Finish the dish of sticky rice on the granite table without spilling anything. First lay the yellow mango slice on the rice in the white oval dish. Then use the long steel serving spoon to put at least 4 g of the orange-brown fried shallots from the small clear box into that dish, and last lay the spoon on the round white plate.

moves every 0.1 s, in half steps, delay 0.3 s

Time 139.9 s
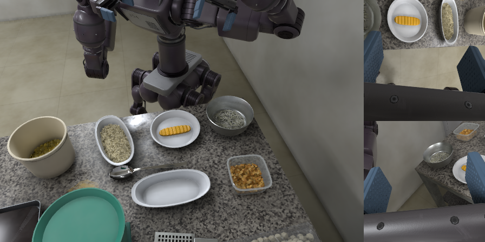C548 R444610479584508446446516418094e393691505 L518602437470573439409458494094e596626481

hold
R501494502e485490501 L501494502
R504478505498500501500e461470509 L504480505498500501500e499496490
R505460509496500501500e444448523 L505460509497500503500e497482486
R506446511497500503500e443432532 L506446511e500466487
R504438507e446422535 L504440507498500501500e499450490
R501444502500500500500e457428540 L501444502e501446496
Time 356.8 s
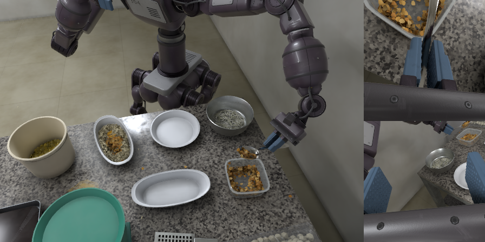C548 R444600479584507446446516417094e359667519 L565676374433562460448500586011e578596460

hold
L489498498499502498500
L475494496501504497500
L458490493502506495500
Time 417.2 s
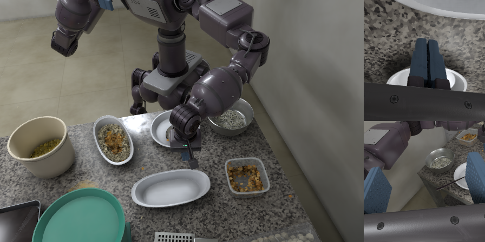C548 R444600479584507446446516417094e359667519 L499685373500600501400500496001e555626437

hold
hold
hold
hold
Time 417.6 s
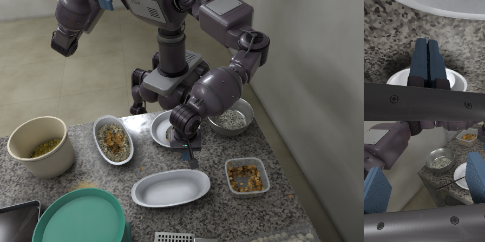C548 R444600479584507446446516417094e359667519 L499685373500600501400500496001e555626437

hold
hold
hold
hold
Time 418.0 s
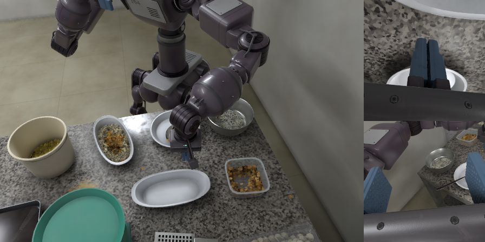C548 R444600479584507446446516417094e359667519 L499685373500600501400500496001e555626437

hold
hold
hold
hold
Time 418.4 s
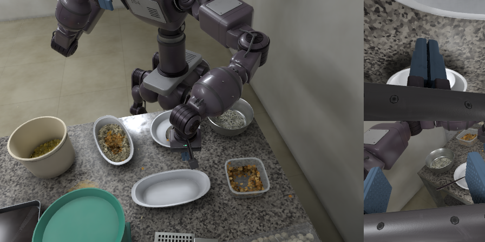C548 R444600479584507446446516417094e359667519 L499685373500600501400500496001e555626437

hold
hold
hold
hold
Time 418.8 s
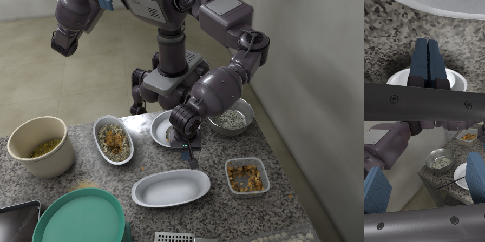C548 R444600479584507446446516417094e359667519 L499685373500600501400500496001e555626437

hold
hold
hold
hold
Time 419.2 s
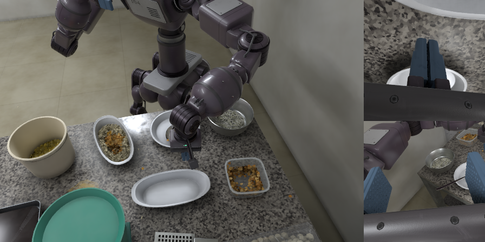C548 R444600479584507446446516417094e359667519 L499685373500600501400500496001e555626437

hold
hold
hold
hold
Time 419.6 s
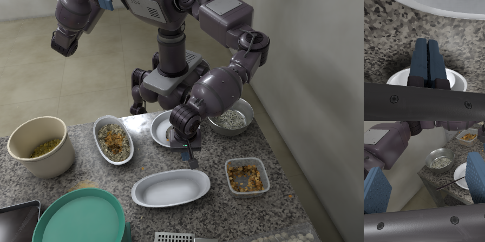C548 R444600479584507446446516417094e359667519 L499685373500600501400500496001e555626437

hold
hold
hold
hold
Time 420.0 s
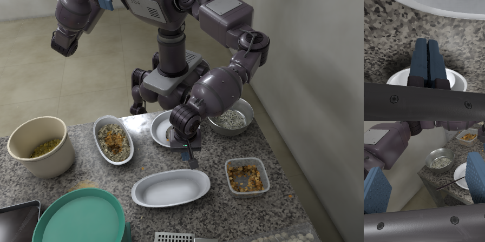C548 R444600479584507446446516417094e359667519 L499685373500600501400500496001e555626437

hold
hold
L508486497496500499500
L519472494494500500500
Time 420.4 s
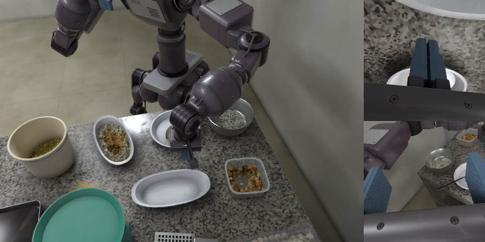C548 R444600479584507446446516417094e359667519 L499685373500600501400500496001e555626437

L545464483487498500500
L568470475483496499500
L590482467480496498500
L600492466478496499500
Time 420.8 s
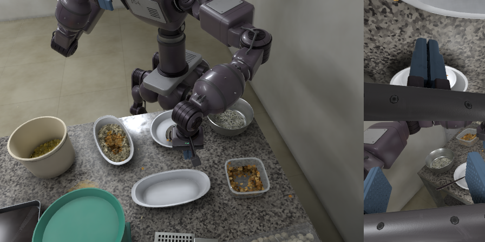C548 R444600479584507446446516417094e359667519 L502681372500600498400500496001e556624438

L604498465478494497500
L604500465478494497500
L602502463478496497500
L598508465478496499500
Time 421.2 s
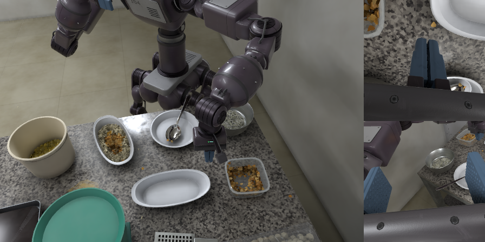C548 R444600479584507446446517417094e359667519 L520678366501599483400500493001e564617443

L580522473483496499500
L559540480487496498500
L534552488491498499500
L517554494494500500500
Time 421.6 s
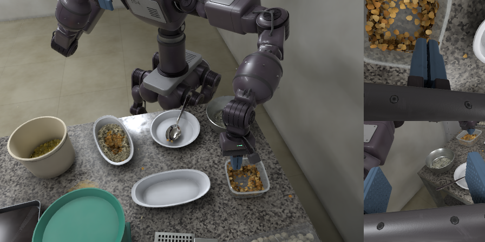C548 R444600479584507446446516417094e359667519 L540679358503595469401500490001e571612449

L508546497496500499500
L506536498e494512494
L504520499
L500506500498500501517
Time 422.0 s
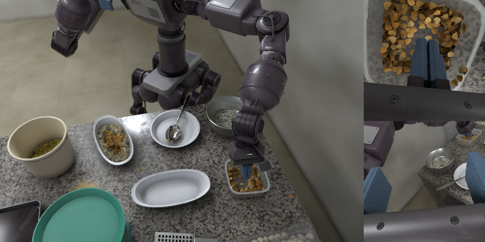C548 R444600479584507446446516417094e359667519 L546689356504593463401500489001e572615449

hold
L500500500
hold
hold
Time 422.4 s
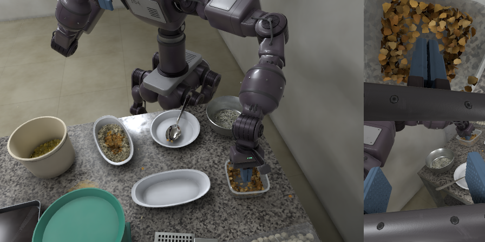C548 R444600479584507446446516417094e359667519 L547692356504593462401500488001e571616449

hold
hold
hold
hold
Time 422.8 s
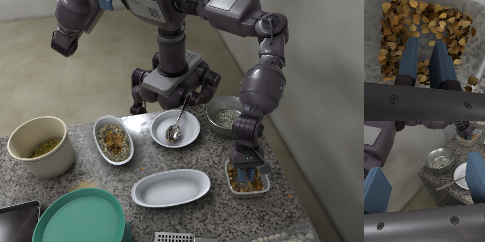C548 R444600479584507446446516417094e359667519 L547693356504593462401500488018e571616449

hold
hold
hold
hold
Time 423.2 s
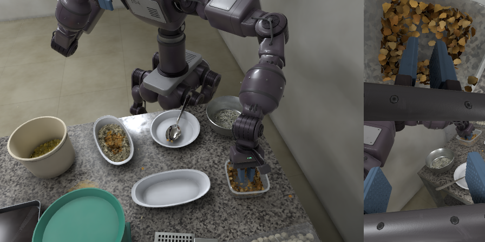C548 R444600479584507446446516417094e359667519 L547692356504593462401500488018e571616449

hold
hold
hold
hold
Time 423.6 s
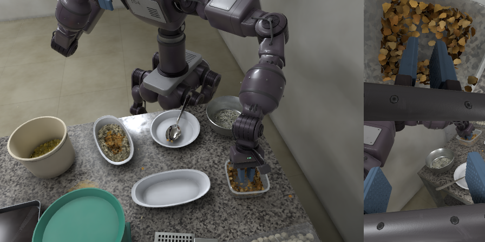C548 R444600479584507446446516417094e359667519 L547692356504593462401500488018e571616449

hold
hold
hold
hold
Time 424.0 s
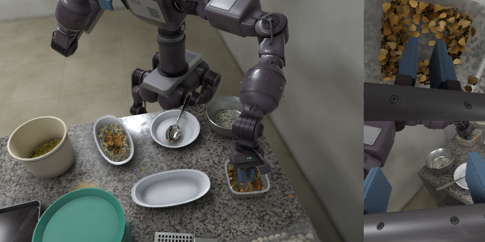C548 R444600479584507446446516417094e359667519 L547692356504593462401500488018e571616449

hold
hold
hold
hold
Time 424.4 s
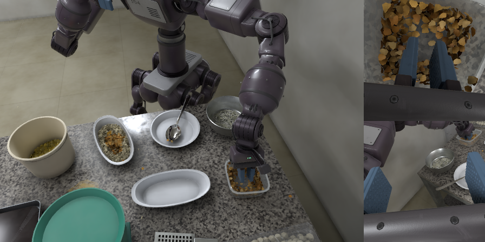C548 R444600479584507446446516417094e359667519 L547692356504593462401500488018e571616449

hold
hold
hold
hold
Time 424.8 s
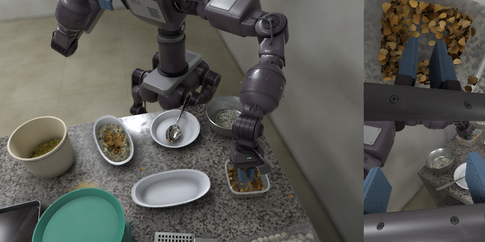C548 R444600479584507446446516417094e359667519 L547692356504593462401500488018e571616449

hold
hold
hold
hold
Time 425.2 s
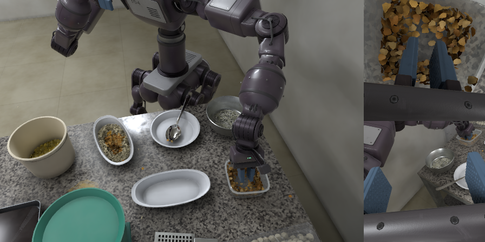C548 R444600479584507446446516417094e359667519 L547692356504593462401500488018e571616449

hold
hold
hold
hold
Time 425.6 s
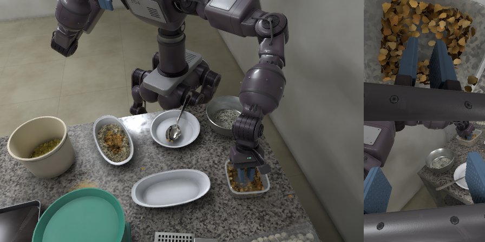C548 R444600479584507446446516417094e359667519 L547692356504593462401500488018e571616449

hold
hold
hold
hold
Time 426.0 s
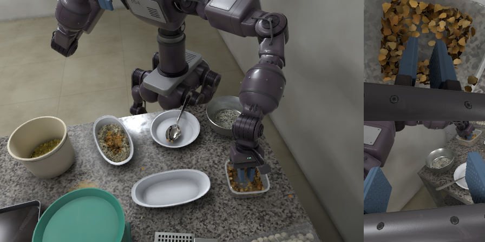C548 R444600479584507446446516417094e359667519 L547692356504593462401500488018e571616449

hold
hold
hold
hold
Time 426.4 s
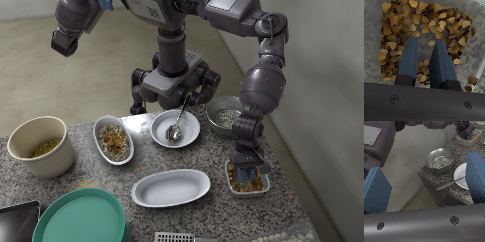C548 R444600479584507446446516417094e359667519 L547692356504593462401500488018e571616449

hold
hold
hold
hold
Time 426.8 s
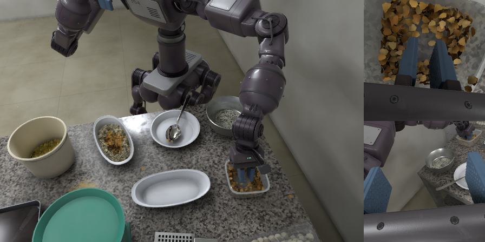C548 R444600479584507446446516417094e359667519 L547692356504593462401500488018e571616449

hold
hold
hold
hold
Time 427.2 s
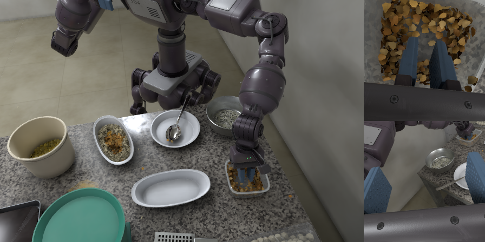C548 R444600479584507446446516417094e359667519 L547692356504593462401500488018e571616449

hold
hold
hold
hold
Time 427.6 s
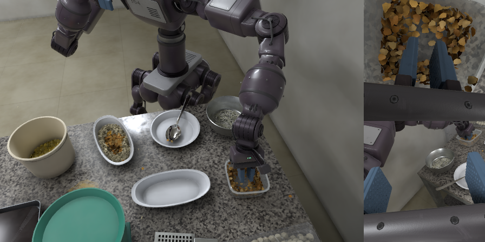C548 R444600479584507446446516417094e359667519 L547692356504593462401500488018e571616449

hold
hold
hold
hold
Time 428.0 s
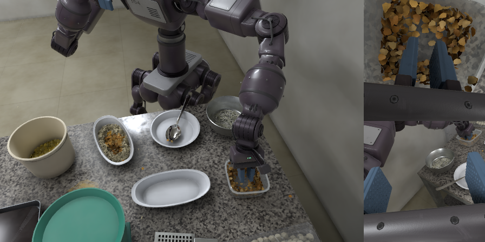C548 R444600479584507446446516417094e359667519 L547692356504593462401500488018e571616449

hold
hold
hold
hold
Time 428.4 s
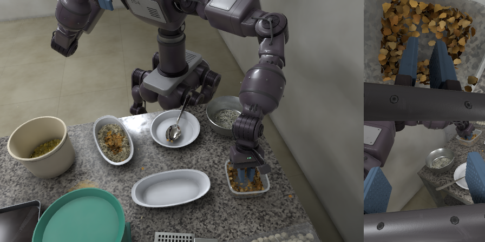C548 R444600479584507446446516417094e359667519 L547692356504593462401500488018e571616449

hold
hold
hold
hold
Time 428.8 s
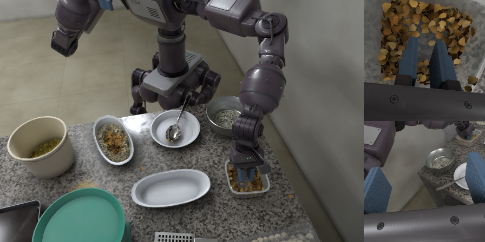C548 R444600479584507446446516417094e359667519 L547692356504593462401500488018e571616449

hold
hold
hold
hold
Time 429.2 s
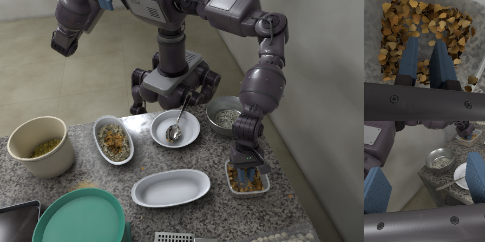C548 R444600479584507446446516417094e359667519 L547692356504593462401500488018e571616449

hold
hold
hold
hold
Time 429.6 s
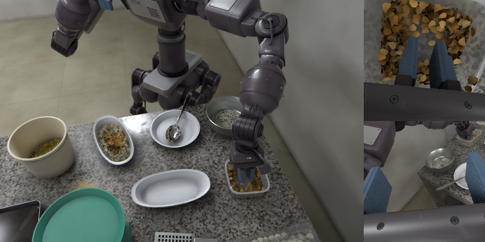C548 R444600479584507446446516417094e359667519 L547692356504593462401500488018e571616449

hold
hold
hold
hold
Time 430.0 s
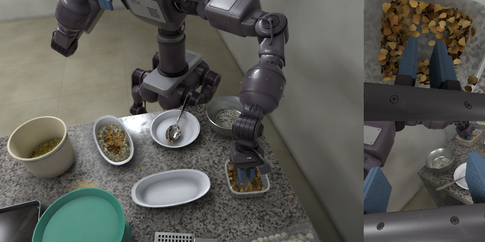C548 R444600479584507446446516417094e359667519 L547692356504593462401500488018e571616449

hold
hold
L499484503
L498466505
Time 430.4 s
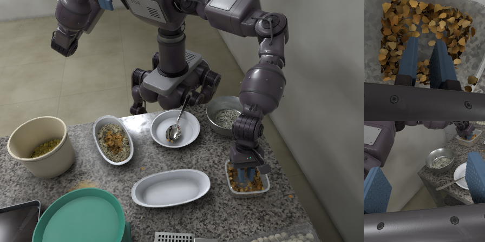C548 R444600479584507446446516417094e359667519 L547692356504593462401500488018e571616449

L489444510504506499500
L476436517508512499500
L454452520516524497500
L438476521521534495500
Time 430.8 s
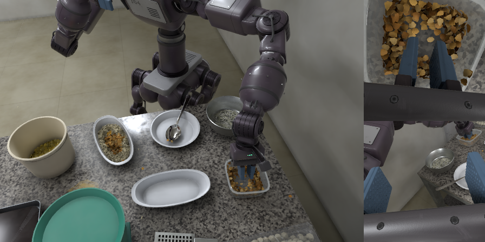C548 R444600479584507446446516417094e359667519 L546688357504593462401500489018e572614449

L425496521526542495500
L425500521526542495500
L426500523523542494500
L427502523523542494500
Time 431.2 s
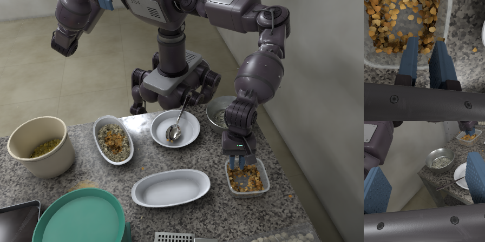C548 R444600479584507446446517417094e359667519 L536680361501596473400503507018e571611449

L431514521524538496500
L441530518522534497500
L460546514514524497500
L477554508508514497500
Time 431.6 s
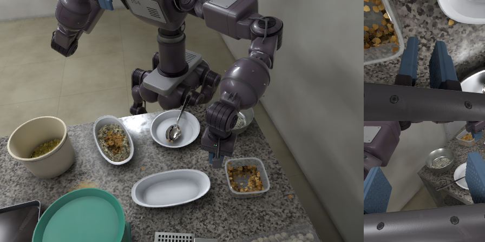C548 R444600479584507446446516417094e359667519 L522680366499600490407503537018e566617444

L493550504
L494540502502502499500
L498522501
hold
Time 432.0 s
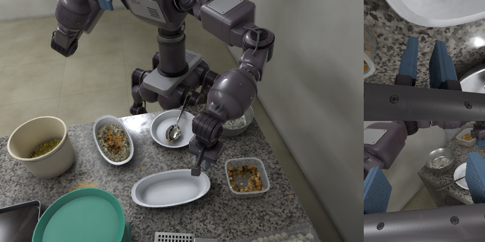C548 R444600479584507446446516417094e359667519 L514690368500600500414500551018e559624440

hold
hold
hold
hold
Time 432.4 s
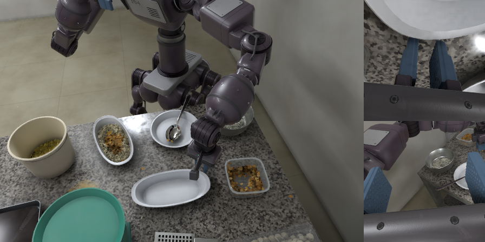C548 R444600479584507446446516417094e359667519 L514694368500600500414500551018e558627439

hold
hold
hold
hold
